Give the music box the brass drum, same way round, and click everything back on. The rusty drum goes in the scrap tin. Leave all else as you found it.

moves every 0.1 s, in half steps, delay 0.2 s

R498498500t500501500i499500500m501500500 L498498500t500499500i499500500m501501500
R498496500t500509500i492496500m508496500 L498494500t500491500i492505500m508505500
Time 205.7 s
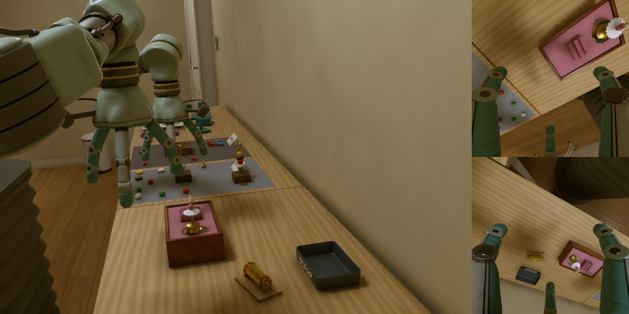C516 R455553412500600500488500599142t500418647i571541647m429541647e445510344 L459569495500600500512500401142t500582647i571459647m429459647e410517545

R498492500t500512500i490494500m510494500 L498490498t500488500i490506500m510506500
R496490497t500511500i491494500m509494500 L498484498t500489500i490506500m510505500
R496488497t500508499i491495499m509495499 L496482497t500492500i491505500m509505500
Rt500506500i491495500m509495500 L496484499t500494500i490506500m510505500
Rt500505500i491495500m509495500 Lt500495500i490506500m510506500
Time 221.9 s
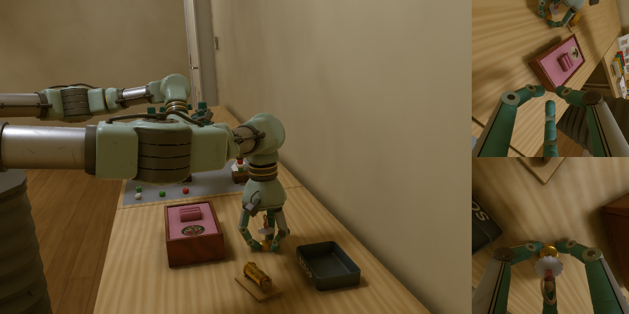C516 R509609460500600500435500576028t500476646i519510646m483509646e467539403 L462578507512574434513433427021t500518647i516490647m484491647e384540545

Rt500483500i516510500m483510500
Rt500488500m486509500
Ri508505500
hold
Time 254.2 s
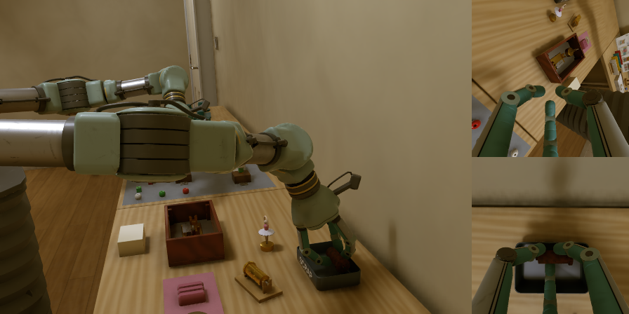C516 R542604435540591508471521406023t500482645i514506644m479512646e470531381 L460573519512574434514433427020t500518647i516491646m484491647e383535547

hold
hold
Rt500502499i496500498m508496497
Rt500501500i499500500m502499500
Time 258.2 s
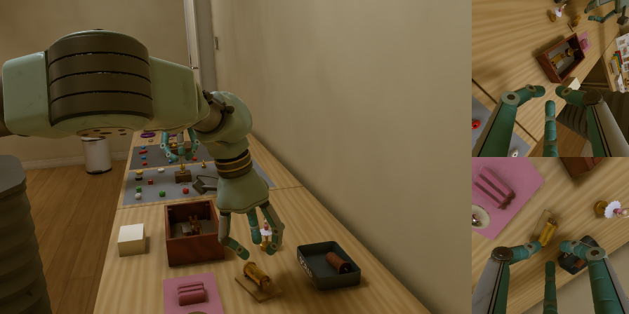C516 R503592422518598509587479546035t500475647i522513646m477513647e465510356 L460573519512574434514433427020t500518647i516491646m484491647e383535547

R498498500
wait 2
R498514502500498498500t500495500i505503500m496502500
R499532504
R501550506500496498500i504502500m497502500
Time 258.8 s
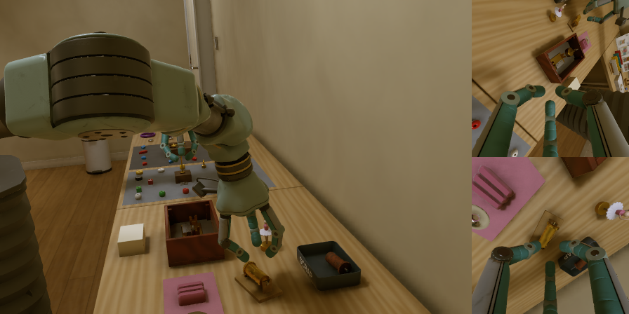C516 R503592423518598509587480546036t500474647i522513646m477513647e465510356 L460573519512574434514433427020t500518647i516491646m484491647e383535547

R503558507
R505552507
R503540505
R501524504
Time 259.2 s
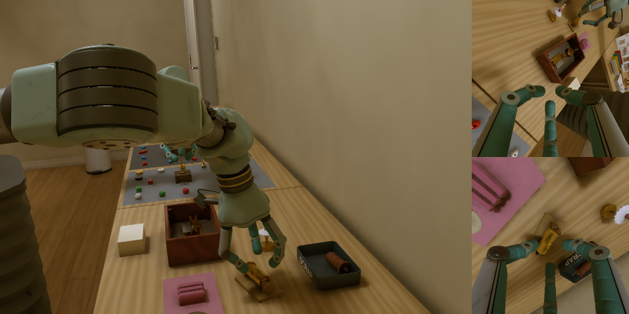C516 R504600423519598510586479547045t500470647i526515646m474515647e466515358 L460573519512574434514433427020t500518647i516491646m484491647e383535547

R500514502
hold
hold
hold
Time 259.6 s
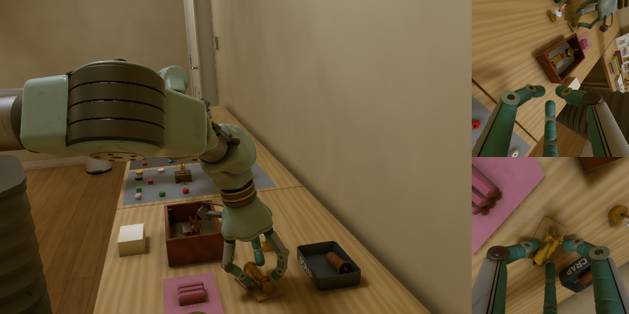C516 R504605424519598510585479547045t500470647i526515646m474515647e467517359 L460573519512574434514433427020t500518647i516491646m484491647e383535547

R498498500
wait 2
Rt500505500i496498500m505497500
hold
Rt500505500i496498500
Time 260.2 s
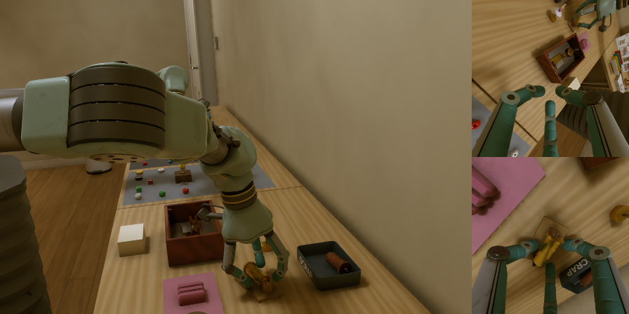C516 R504605424519598510585479547043t500471647i526515646m475515647e467517359 L460573519512574434514433427020t500518647i516491646m484491647e383535547

Rt500505500i496498500m505497500
Rt500505500i496498500m505497500
Rt500501500i496497500m505497500
Ri496497500m505497499
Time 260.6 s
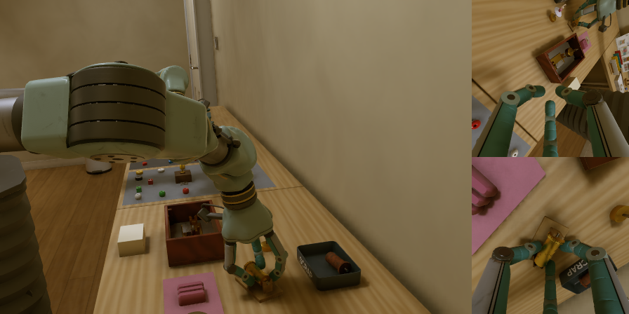C516 R504605424519598510585479547032t500476647i521512647m480512647e467517359 L460573519512574434514433427020t500518647i516491646m484491647e383535547

Rt500499499i496497500m501499499
Ri496497500
Ri495497500
Ri495497500
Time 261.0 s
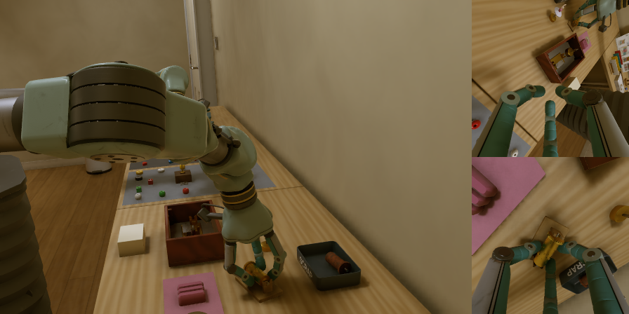C516 R504605424519598510585479547028t500474647i517510647m483511647e467517359 L460573519512574434514433427020t500518647i516491646m484491647e383535547

Ri495496499
Ri494496499
Rt500501500i494496499
Rt500504499i496496498m503498499
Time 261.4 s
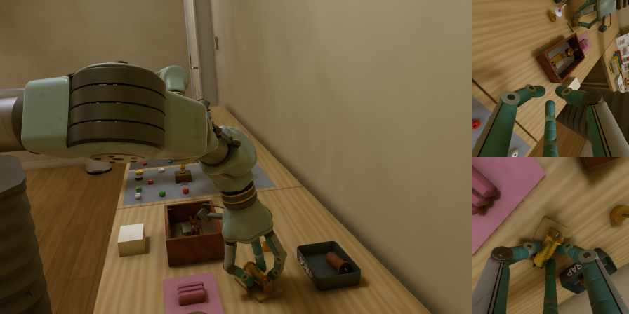C516 R504605424519598510585479547026t500474647i513509647m482511646e467517359 L460573519512574434514433427020t500518647i516491646m484491647e383535547

Rt500507498i494495496m507496497
R498488500i495495496
R496474499t500508497
R496448499t500507498i495494497m503497499
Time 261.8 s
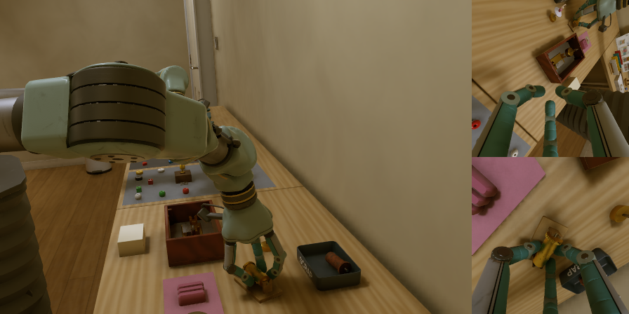C516 R504605424519598510585479547021t500474647i510508647m486509645e467517359 L460573519512574434514433427020t500518647i516491646m484491647e383535547

R496422501e494456499
R493406507502510502500
R487402516505526505500
R479420527509548508500
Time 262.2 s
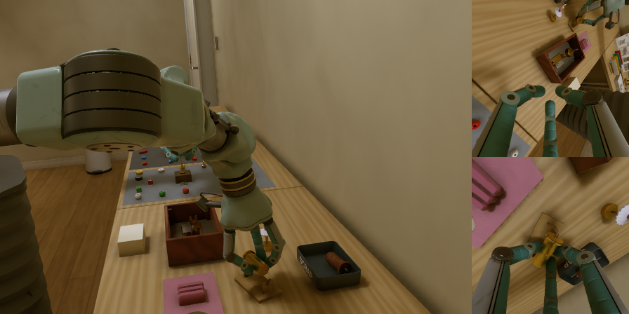C516 R504596424519598510586479547019t500475647i508508646m488508645e466512358 L460573519512574434514433427020t500518647i516491646m484491647e383535547

R473448538510566510500
R468474545512580512500
R465490549512588514500
R463496550512590514500
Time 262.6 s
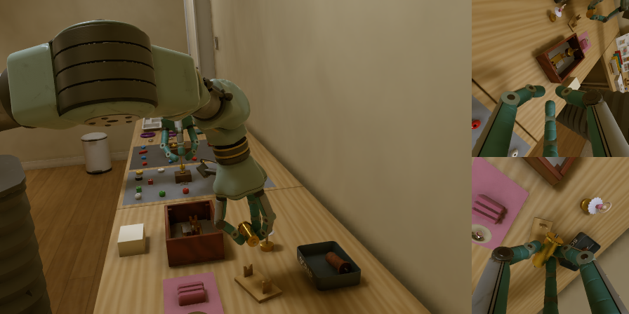C516 R501586429517598510597481517018t500475647i508508646m488508645e466507360 L460573519512574434514433427020t500518647i516491646m484491647e383535547

R463496550512592512500
R463496550510590512500
R463496550510592512500
R463496550510592512500
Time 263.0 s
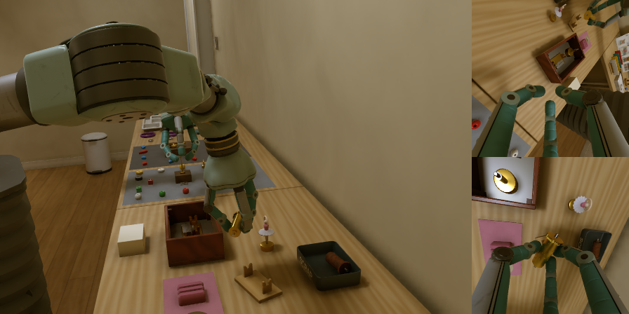C516 R496586437514599508594489468018t500475647i508508646m488508645e467508367 L460573519512574434514433427020t500518647i516491646m484491647e383535547

R463498550510592512500i497493497m501497499
R463498550510592510500
R465498551508592510500
R465498551508592510500
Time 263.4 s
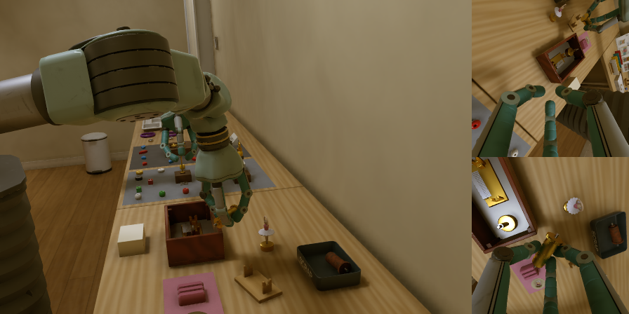C516 R491586444512599507572496431018t500474647i508508646m488508645e468509372 L460573519512574434514433427020t500518647i516491646m484491647e383535547

R465496551507592509500
R463496548507592509500
R463496550507592509500
R463496548507594509500
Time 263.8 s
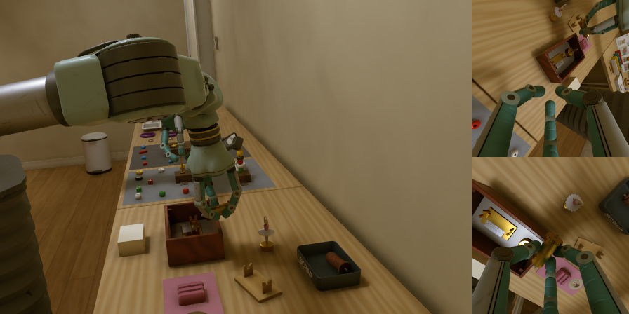C516 R485586453509599505525503403018t500474647i508508646m488508645e470512381 L460573519512574434514433427020t500518647i516491646m484491647e383535547

R463498548505594509500
R465498549505594509500
R465498551503592509500i498493497m501498499
R463498550503592509500e496512560
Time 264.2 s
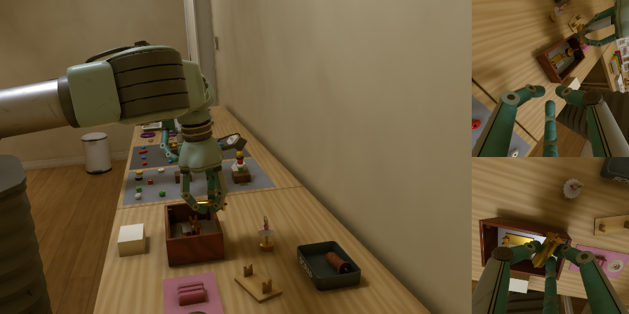C516 R480586460507600504480505402018t500474647i508508646m488508645e470514387 L460573519512574434514433427020t500518647i516491646m484491647e383535547

R463496550503592509500
R463496548501594506500
R465496549501594506500
R465498549499592506500
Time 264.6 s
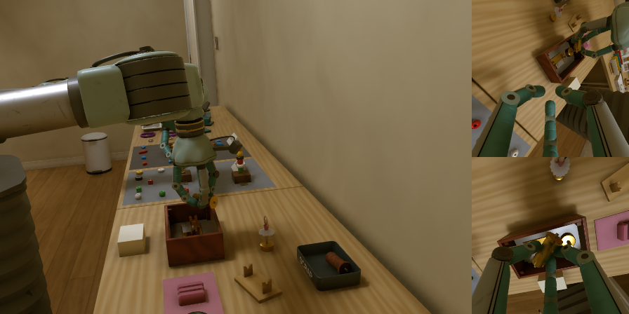C516 R474586469504600502431504428018t500474647i509507646m488508644e469516397 L460573519512574434514433427020t500518647i516491646m484491647e383535547

R466498547499590506500
R471504540499576504500
R479514527500554502500
R485520514500532502500
